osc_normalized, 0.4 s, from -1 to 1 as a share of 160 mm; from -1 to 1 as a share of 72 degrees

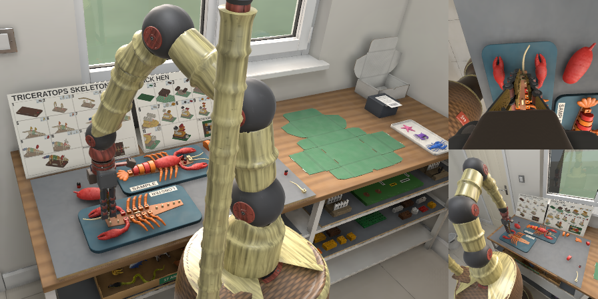R 503 122 72, 0 0 -100, 96 -27 0, 12. Base. Camera -407 604 1000, 56 -61 -56, -69 -72 9

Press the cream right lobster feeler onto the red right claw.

[0.001, -0.015, -0.004, 0.000, 0.000, 0.000, 1.00, 0.000, 0.000, 0.000]
